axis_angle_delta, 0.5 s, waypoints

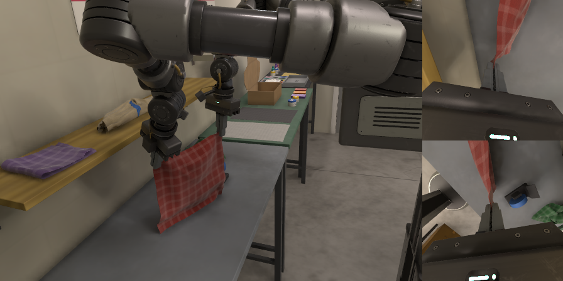R 499 -139 263, 11 3 -99, 93 -36 9, 2. L 593 117 261, 42 -21 -88, -82 32 -47, 2. Base. Camera 128 759 637, 38 -84 -38, -92 -38 -8

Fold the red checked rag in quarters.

right position: -3.5 1.4 -3.2; rotation: 0.39 0.92 0.00 3.8; gripper: 0.0
left position: -3.4 1.3 -3.1; rotation: 0.38 0.92 0.01 6.3; gripper: 0.0
base: 0.0 0.0 0.0
